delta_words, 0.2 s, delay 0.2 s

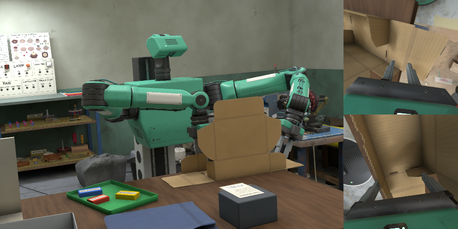R 94 398 1642, 5 99 -11, 31 -11 -95, 110. L 398 422 1709, -41 86 -30, 81 50 32, 32. Base. Camera 472, -1 14 99, 100 6 0

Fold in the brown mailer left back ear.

R right 1 down 10 tipaway 2 tipleft 1 L right 43 down 1 near 53 tipnear 5 ccw 2 tipleft 4 B500500500
